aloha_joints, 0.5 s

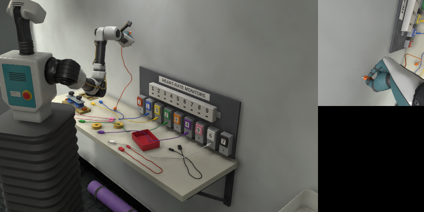R joints 52 1 108 -7 -92 143, 631 -271 1384, 96 25 12, 25 -56 -79, 0, tips 16 36 124, 16 56 126, 6 45 63, -10 43 55, -22 42 51. Torso joints 445. Base. Camera -1326 -928 1829, 89 21 -41, 24 -97 1
[0.912, 0.012, 1.879, -0.129, -1.607, 2.492, 0.00, 0.016, 0.036, 0.124, 0.016, 0.056, 0.126, 0.006, 0.045, 0.063, -0.010, 0.043, 0.055, -0.022, 0.042, 0.051, 0.445, 0.000, 0.000, 0.000]

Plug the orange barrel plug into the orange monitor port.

[0.639, 0.149, 2.034, -0.183, -1.644, 2.466, 0.00, 0.020, 0.068, 0.109, 0.023, 0.024, 0.109, 0.006, 0.045, 0.063, -0.011, 0.042, 0.056, -0.022, 0.042, 0.051, 0.445, 0.000, 0.000, 0.000]
